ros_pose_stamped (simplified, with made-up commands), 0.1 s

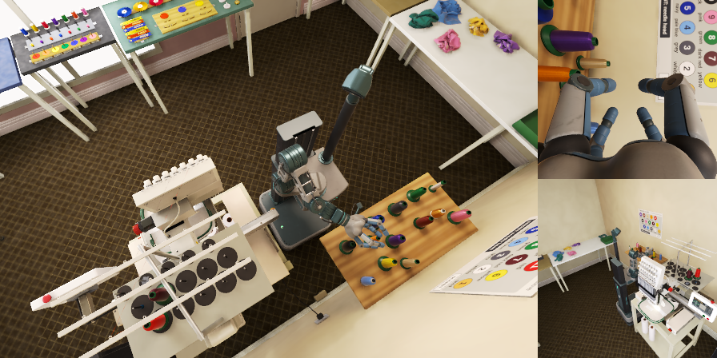R 465 46 204, 83 55 -11, 45 -54 71, 57, tips 0 -38 158, 38 0 157, 0 38 157, -37 0 157. Base. Camera 401 -472 1338, -33 18 -93, 46 89 1
pose: {position: {x: 0.4646, y: 0.0455, z: 0.2042}, orientation: {x: 0.574, y: 0.473, z: 0.665, w: 0.067}}
gripper: {position: 0.0567}
thumb: {thumb_x: 0.0000, thumb_y: -0.0380, thumb_z: 0.1577}
index: {index_x: 0.0376, index_y: 0.0000, index_z: 0.1572}
middle: {middle_x: 0.0000, middle_y: 0.0377, middle_z: 0.1574}
ring: {ring_x: -0.0374, ring_y: 0.0000, ring_z: 0.1573}
base: {forward: 0.0000, left: 0.0000, turn_left: 0.000}

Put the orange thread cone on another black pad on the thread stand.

pose: {position: {x: 0.4610, y: 0.0657, z: 0.1787}, orientation: {x: 0.559, y: 0.468, z: 0.682, w: 0.059}}
gripper: {position: 0.0572}
thumb: {thumb_x: 0.0000, thumb_y: -0.0382, thumb_z: 0.1577}
index: {index_x: 0.0379, index_y: 0.0000, index_z: 0.1573}
middle: {middle_x: 0.0000, middle_y: 0.0382, middle_z: 0.1576}
ring: {ring_x: -0.0377, ring_y: 0.0000, ring_z: 0.1574}
